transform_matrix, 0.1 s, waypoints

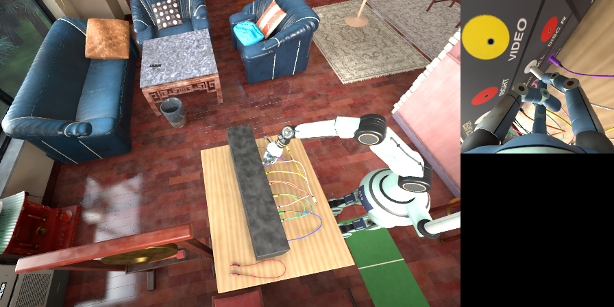R 648 -233 151, 55 18 -81, -82 -4 -57, 24, tips 0 28 103, 7 14 147, -7 14 148. Base. Camera 785 353 1254, 5 -51 -86, -99 6 -9
matrix: 0.139 -0.821 0.554 0.648 -0.982 -0.043 0.183 -0.233 -0.126 -0.569 -0.812 0.151; gripper: 0.024; thumb: 0.000 0.028 0.103; index: 0.007 0.014 0.147; middle: -0.007 0.014 0.148
base: 0.000 0.000 0.000

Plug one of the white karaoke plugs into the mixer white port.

matrix: 0.134 -0.816 0.562 0.660 -0.983 -0.037 0.181 -0.231 -0.127 -0.576 -0.807 0.151; gripper: 0.007; index: -0.008 0.001 0.138; middle: 0.008 0.001 0.138
